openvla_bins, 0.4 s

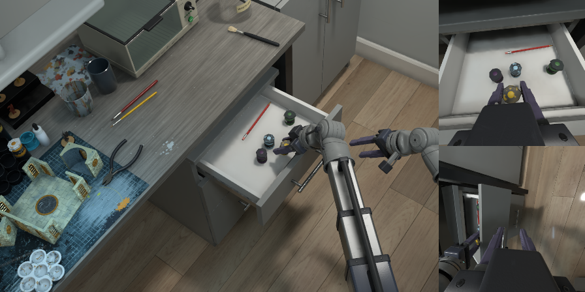R 397 8 1521, -46 9 89, 64 72 25, 36. L 184 0 1572, -41 14 90, 62 -68 39, 36. Camera 1356, -12 -57 -81

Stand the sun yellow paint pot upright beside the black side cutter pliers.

124 110 102 128 128 128 114 124 110 101 129 126 129 0
